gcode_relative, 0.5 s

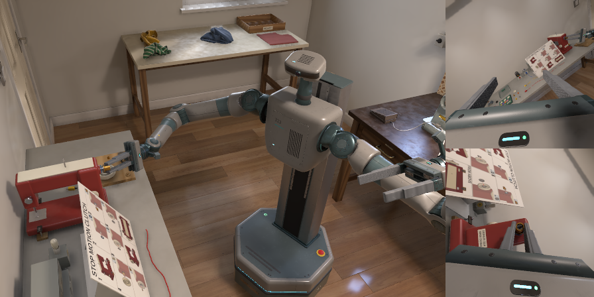R 774 -391 204, 95 23 21, -13 -32 94, 22. L 488 507 514, 81 -55 -22, -59 -70 -40, 128. Base. Camera 1283 722 1149, -58 -56 -59, -71 71 3

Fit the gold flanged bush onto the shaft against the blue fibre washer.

T1 G91 G1 X7.3 Y-3.6 Z-0.4 A7.9 B-3.2 C-0.4 S0.0
T2 G91 G1 X-0.1 Y0.8 Z-0.3
